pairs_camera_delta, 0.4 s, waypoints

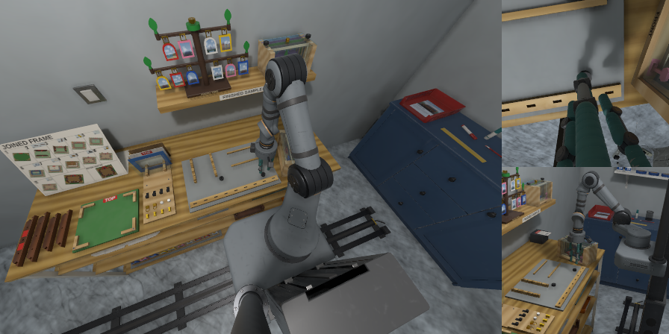R 69 4 909, 0 54 84, 59 -68 44, 40. Camera 862, 0 -54 -84

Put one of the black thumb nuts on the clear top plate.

position x=+4 y=+35 z=+56 rotation rx=+0.5 ry=+0.2 rz=+0.5
